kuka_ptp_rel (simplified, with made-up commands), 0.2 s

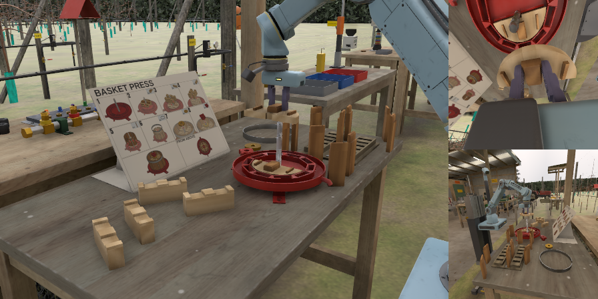R joints 15 37 -14 78 -13 78 40, 595 -227 1027, 0 0 -100, -100 2 0, 27. Torso joints 505. Base. Camera 93 670 1256, 56 -76 -32, -81 -59 -1

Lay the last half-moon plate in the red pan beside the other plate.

PTP_REL {A1 4.48, A2 4.17, A3 0.07, A4 -8.10, A5 -1.21, A6 4.99, A7 -5.69}
GRIP(1.7)
